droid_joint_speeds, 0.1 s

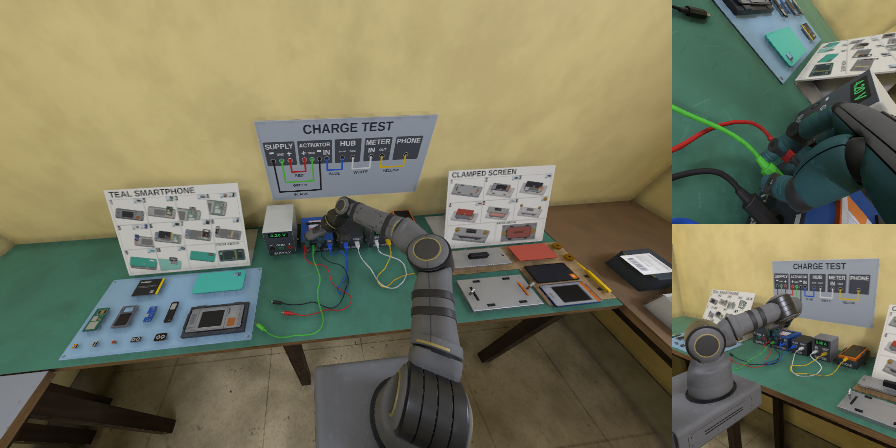R joints -153 -75 -114 68 -24 55 -76, 561 180 46, 4 9 -100, -2 100 9, 5, tips 13 30 104, 24 47 106, 1 48 106. Torso joints 513. Base. Head -6 44. Camera 20 151 689, 72 -7 -69, -10 -99 0

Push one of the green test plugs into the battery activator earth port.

[0.00, 0.00, 0.00, 0.00, 0.00, 0.00, 0.00, 1.00, 0.000, 0.000, 0.000, 0.000, 0.000, 0.000, 0.000, 0.000, 0.000, 0.000, 0.000, 0.000, 0.00, 0.00, 0.00]
